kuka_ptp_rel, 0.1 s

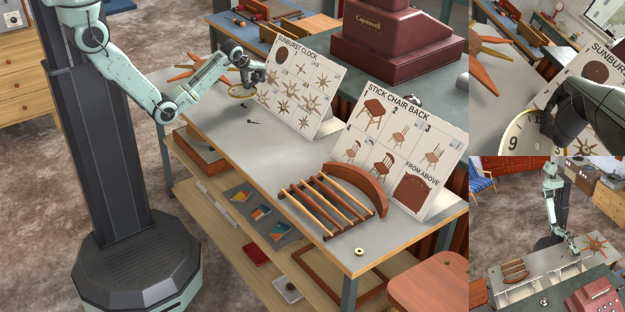R joints -90 24 97 10 -83 -12, 23 635 85, -2 4 -100, -26 96 5, 0, tips 22 47 128, 25 62 131, 8 54 76, -14 51 68. Torso joints 582. Base. Camera 1590 -344 1105, -70 39 -60, 52 85 -5

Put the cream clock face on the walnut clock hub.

PTP_REL {A1 -2.05, A2 0.17, A3 0.31, A4 -3.11, A5 0.07, A6 4.39}
